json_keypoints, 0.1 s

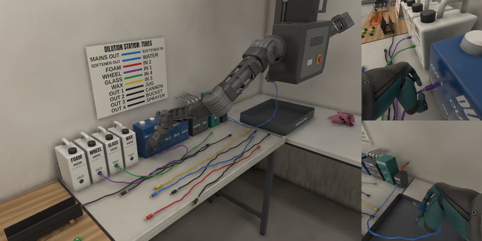R 324 -393 275, -22 41 -88, 97 10 -20, 1, tips 20 36 106, 19 59 108, 6 46 63, -10 44 56. L 473 574 73, 38 -30 -87, -1 -95 32, 10, tips 15 -29 106, 18 -63 109, 7 -45 64, -10 -43 57. Base. Camera -599 1338 789, 68 -62 -39, -68 -73 -3
{"right": {"points": [350.5, -442.3, 381.2, 313.3, -394.3, 277.1, 334.0, -392.1, 272.9], "thumb": [20.2, 36.3, 106.0], "index": [19.1, 59.3, 107.8], "middle": [6.4, 45.7, 62.6], "ring": [-10.1, 43.5, 55.8]}, "left": {"points": [427.1, 609.7, 177.7, 472.7, 559.3, 77.6, 472.9, 588.2, 67.8], "thumb": [14.8, -28.6, 106.2], "index": [17.9, -62.8, 108.6], "middle": [6.7, -45.2, 63.6], "ring": [-10.1, -42.9, 56.6]}, "base": [0.0, 0.0, 0.000]}

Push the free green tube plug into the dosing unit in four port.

{"right": {"points": [350.3, -443.1, 381.8, 313.7, -395.3, 277.5, 333.2, -393.3, 273.5], "thumb": [20.1, 45.3, 101.8], "index": [19.9, 50.1, 102.7], "middle": [6.4, 45.7, 62.7], "ring": [-10.6, 43.5, 55.3]}, "left": {"points": [421.0, 565.7, 189.9, 461.1, 511.6, 89.4, 465.3, 541.5, 80.0], "thumb": [16.7, -28.4, 106.0], "index": [17.2, -66.3, 108.3], "middle": [6.7, -43.2, 70.6], "ring": [-10.2, -42.4, 60.8]}}
